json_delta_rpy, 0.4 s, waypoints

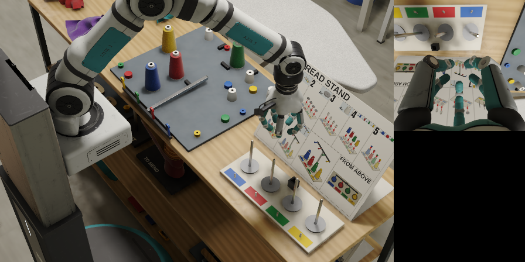R 538 -302 1024, 0 -1 -100, 79 61 -1, 43, tips 0 -30 147, 28 -9 147, 17 24 147, -18 24 147, -28 -9 147. Base. Camera -341 -1071 2259, 41 54 -74, 80 -60 0

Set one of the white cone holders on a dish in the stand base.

{"arm": {"position": {"x": 53.9, "y": 144.7, "z": -2.7}, "rotation": {"roll": 0.3, "pitch": 0.0, "yaw": 0.1}, "grip": 0.28, "thumb": {"thumb_x": 0.0, "thumb_y": -0.3, "thumb_z": -0.1}, "index": {"index_x": 0.4, "index_y": -0.1, "index_z": 0.1}, "middle": {"middle_x": 0.2, "middle_y": 0.4, "middle_z": 0.1}, "ring": {"ring_x": -0.2, "ring_y": 0.4, "ring_z": 0.2}, "little": {"little_x": -0.3, "little_y": -0.2, "little_z": 0.1}}, "base": {"forward": 0.0, "left": -0.1, "turn_left": 0.0}}
